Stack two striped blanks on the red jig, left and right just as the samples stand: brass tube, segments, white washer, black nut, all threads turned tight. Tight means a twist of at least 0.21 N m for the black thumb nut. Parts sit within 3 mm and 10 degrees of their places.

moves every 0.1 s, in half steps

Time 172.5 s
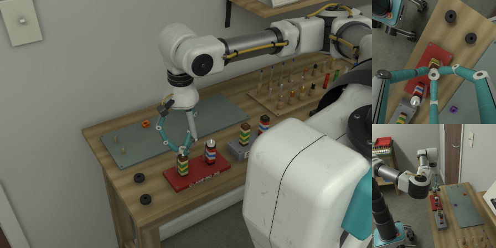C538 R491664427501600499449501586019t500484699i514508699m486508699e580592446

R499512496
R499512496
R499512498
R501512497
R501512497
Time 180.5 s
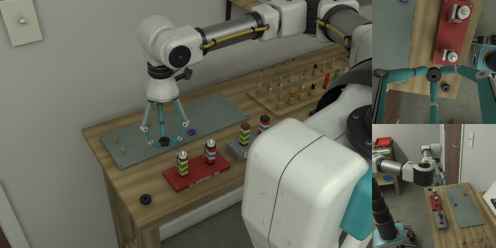C538 R481660431499600500526500403025t500481698i516509699m484509699e572581448

R595498522499396498500
R595498522499396498500
R595498522499396498500
R593498522500398500500
R584502521500406500500e590486483
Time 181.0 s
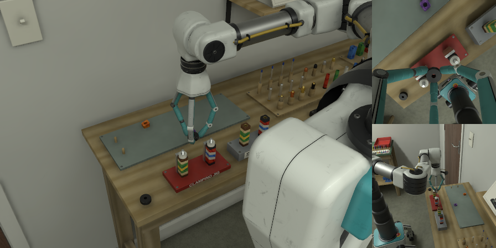C538 R500661436500600499583500444025t500481698i516509699m484509699e591579447

R572504517500414500500e579490483
R550506510499420498500e553492488
R529504505499426498500e533492492
R513502502500446500500
hold
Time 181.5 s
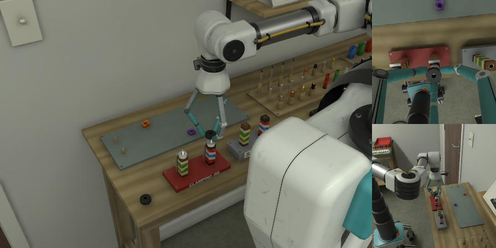C538 R510662439500600499600500495025t500481698i516509699m484509699e600577444

Rt500506499m510496497
hold
hold
hold
R501498496502500499500
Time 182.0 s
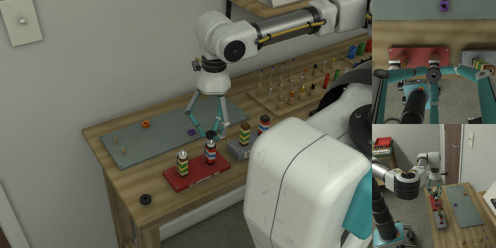C538 R511662439500600499600500500025t500481699i516509699m484510699e601577444

R501502496
R501506496
R501510497
R499512498
R499512498
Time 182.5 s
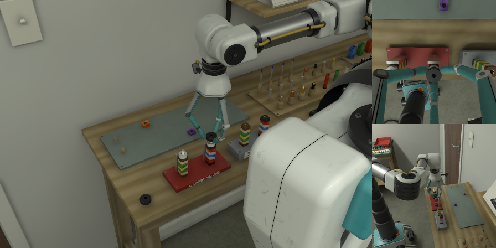C538 R511664439500600500600500500025t500481699i516509699m484510699e601577444

hold
hold
hold
R501500496500506500500i491495497m509494497
R499500498500538500500
R499500498500578500500
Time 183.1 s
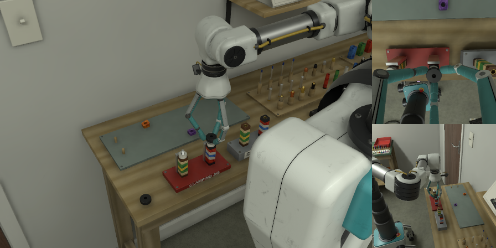C538 R511665439500600500600500496025t500481699i517509699m484510699e601578444

R499500498500608500500
R499500498502624499500
R501500497502628499500
R499500498502630499500
R501500497500630500500
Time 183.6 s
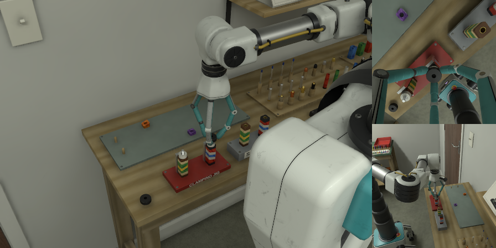C538 R511665439500600500567500426025t500481699i516509699m484510699e601580444

R501500497500630500500
R501500497500632500500
R501500497500632500500i490496497
R501500497500630500500
R501500497500630500500
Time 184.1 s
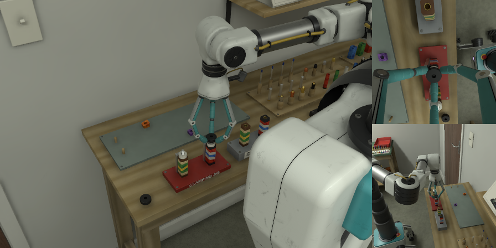C538 R511665439500600500484500401025t500481699i516510699m484510699e602583443

R501500497502630499500
R499498498502630499500
R499500496502630499500
R499500496501630502500
R501500497501630502500
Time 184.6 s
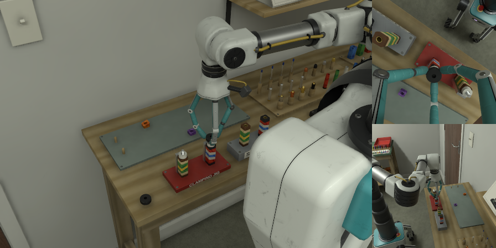C538 R511665439500600501413500451025t500481699i516510699m484510699e602586443

R501500497501630502500
R501500497500630500500
R499500498500630500500
R499498498500630500500
R499500498500630500500
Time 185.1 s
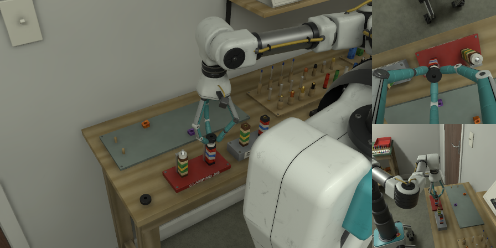C538 R511665439500600501407500537025t500481699i516510699m484510699e602589442

R501500496500630500500
R501500496500630500500
R501500496501630502500
R501500497502630499500
R499500498502630499500
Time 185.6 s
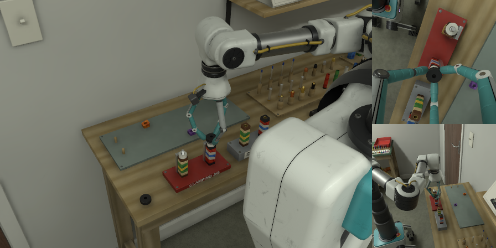C538 R511665439500600501471500596025t500481699i516510699m484510699e602592442

R499500498502630499500
R499500498501630502500m508493497
R501500497501630502500
R501500497501630502500
R501498496500626500500
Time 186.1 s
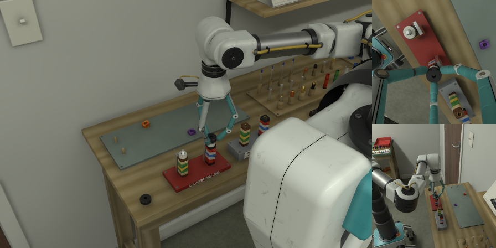C538 R511665439500600500556499583025t500481699i516510699m484509699e602595441

R499498496500598500500
hold
R499498496502526499500
hold
hold
